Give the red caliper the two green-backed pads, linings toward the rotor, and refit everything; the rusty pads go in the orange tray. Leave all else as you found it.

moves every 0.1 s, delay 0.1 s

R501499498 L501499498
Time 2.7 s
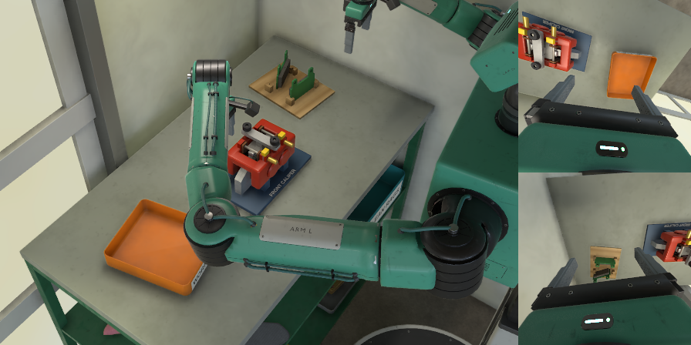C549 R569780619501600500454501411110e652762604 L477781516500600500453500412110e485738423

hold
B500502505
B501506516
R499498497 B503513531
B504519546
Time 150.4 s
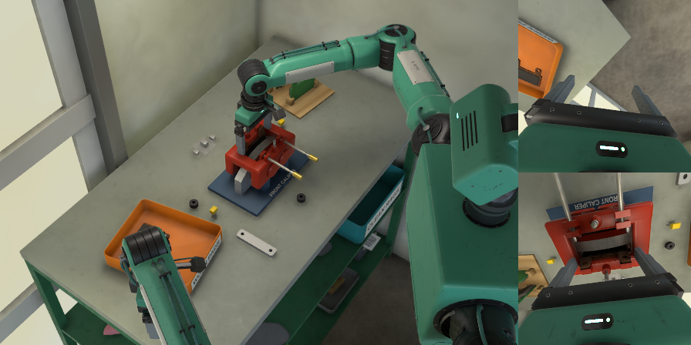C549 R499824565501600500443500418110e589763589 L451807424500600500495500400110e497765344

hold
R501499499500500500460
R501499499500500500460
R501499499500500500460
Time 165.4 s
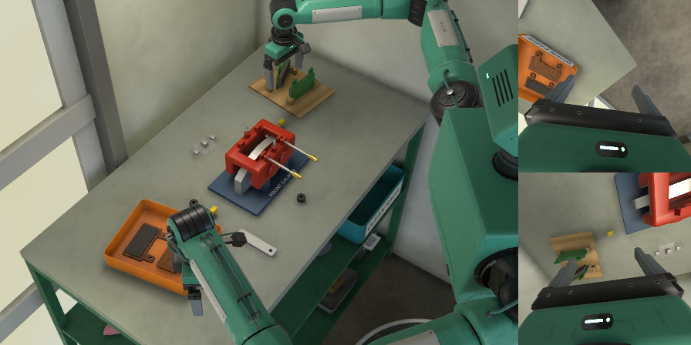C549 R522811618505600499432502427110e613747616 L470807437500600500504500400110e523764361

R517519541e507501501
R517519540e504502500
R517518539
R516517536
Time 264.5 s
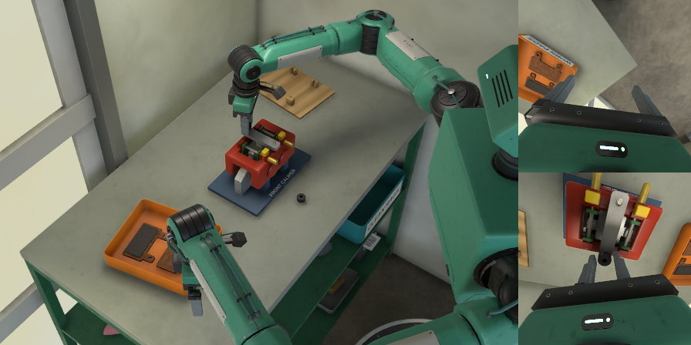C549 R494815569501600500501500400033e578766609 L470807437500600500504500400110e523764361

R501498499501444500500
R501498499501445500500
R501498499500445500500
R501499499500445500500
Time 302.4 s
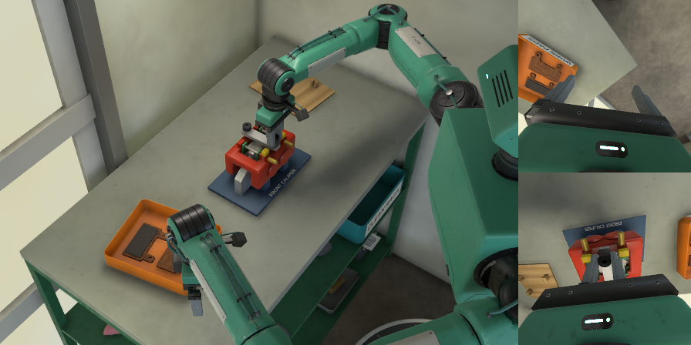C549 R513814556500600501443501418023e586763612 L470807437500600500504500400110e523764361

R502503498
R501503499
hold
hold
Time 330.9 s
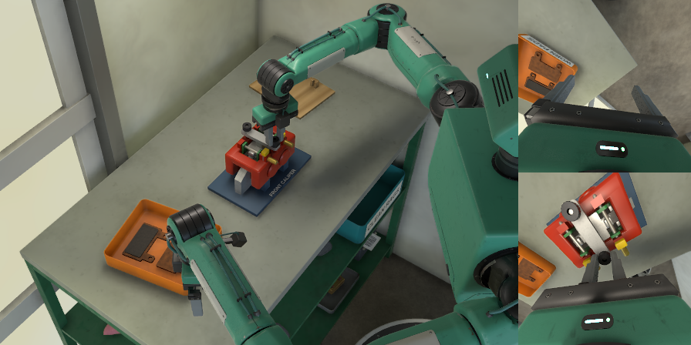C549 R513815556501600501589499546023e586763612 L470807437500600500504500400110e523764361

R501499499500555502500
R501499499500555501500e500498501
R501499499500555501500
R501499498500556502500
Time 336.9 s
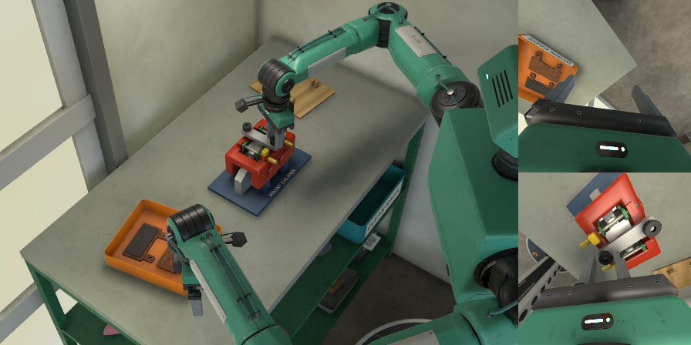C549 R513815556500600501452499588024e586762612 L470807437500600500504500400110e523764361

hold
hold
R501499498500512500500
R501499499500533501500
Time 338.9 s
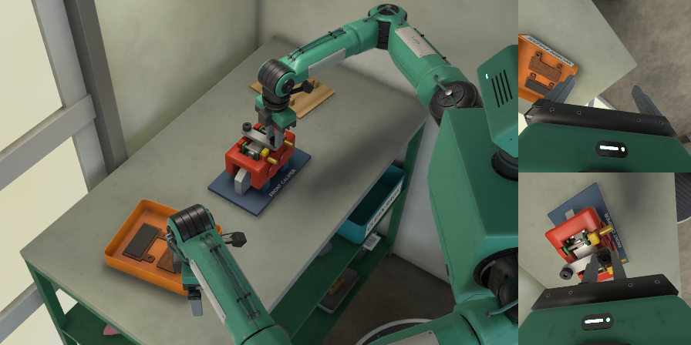C549 R513815556500600501555501417024e586763612 L470807437500600500504500400110e523764361

R501499498500553501500
R501499498500554501500
R501499499500554500500
R501499499499554500500
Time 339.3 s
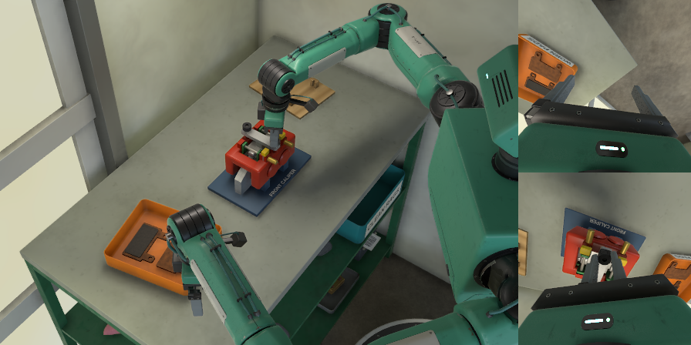C549 R513815556500600501480501402024e586763612 L470807437500600500504500400110e523764361

R501499499500542501500
R501499499500522501500
R501499499500507500500
hold
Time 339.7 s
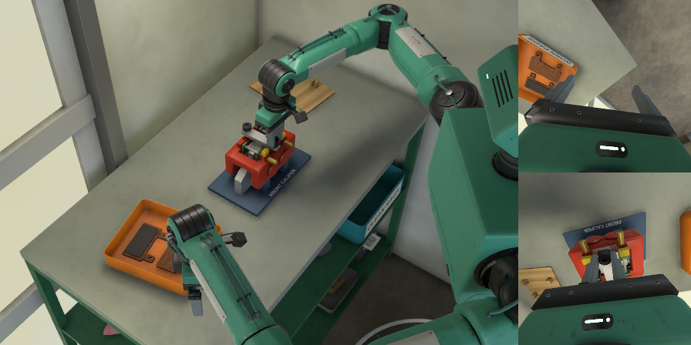C549 R513815556500600501438501422023e586763612 L470807437500600500504500400110e523764361

hold
R501499499500513500500
R501499499500522500500
R501499499500517500500
R501499499500508500500
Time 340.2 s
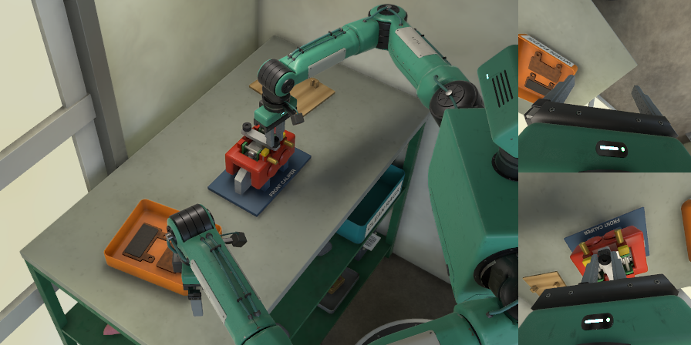C549 R513815556500600501425501434024e586764612 L470807437500600500504500400110e523764361

hold
hold
R501499499500502500512
hold
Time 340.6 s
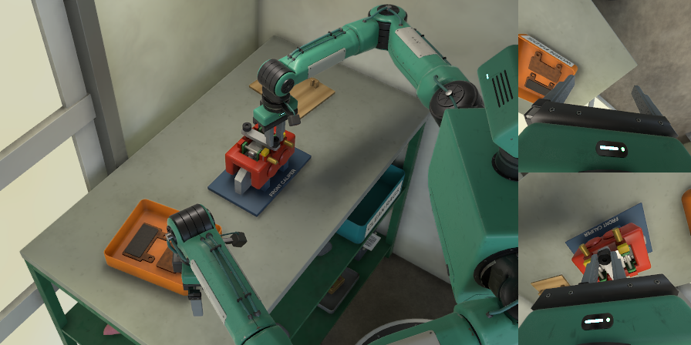C549 R513815556500600501423501436024e586764612 L470807437500600500504500400110e523764361

hold
hold
hold
hold
R501488499
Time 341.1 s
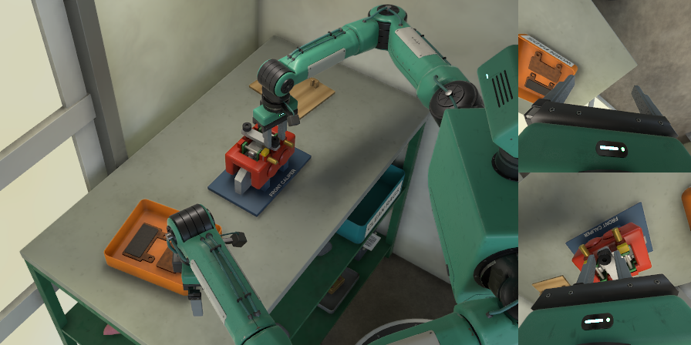C549 R513815556500600501422501438036e586764612 L470807437500600500504500400110e523764361

R502477499
R502477499
R502479498
R501472498
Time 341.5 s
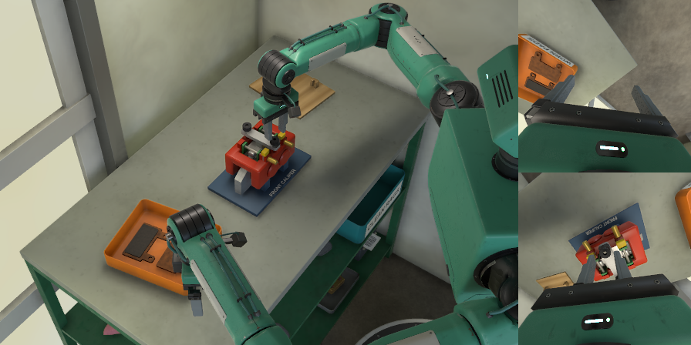C549 R513806556500600501422501438036e585762612 L470807437500600500504500400110e523764361

R502461498
R503454498
R504453497500500500540
R505458496500500500540e487492496
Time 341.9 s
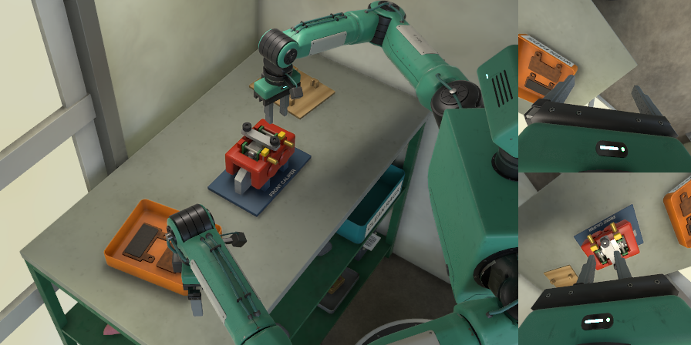C549 R514788555500600501422501438040e582760611 L470807437500600500504500400110e523764361

R506466495500500500540
R507481495500500500540
R508495495500500500530
R506500496
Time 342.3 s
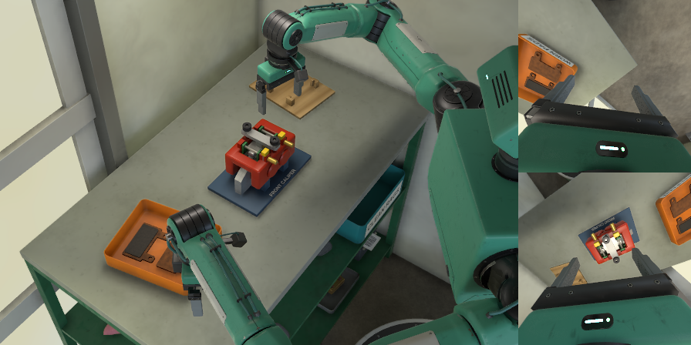C549 R516779554500600501422500438109e580758611 L470807437500600500504500400110e523764361

R503500498
hold
hold
hold
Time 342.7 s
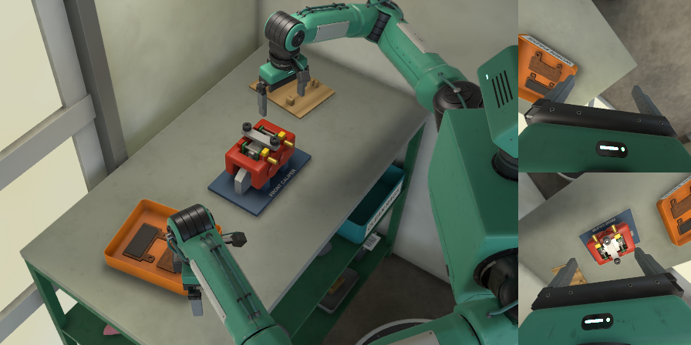C549 R517780553500600501422501438110e581758611 L470807437500600500504500400110e523764361

R501499499
hold
hold
hold
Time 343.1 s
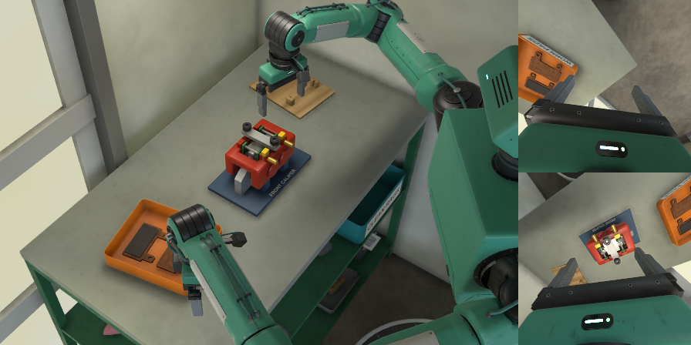C549 R516780553500600501422501438110e581758611 L470807437500600500504500400110e523764361

done
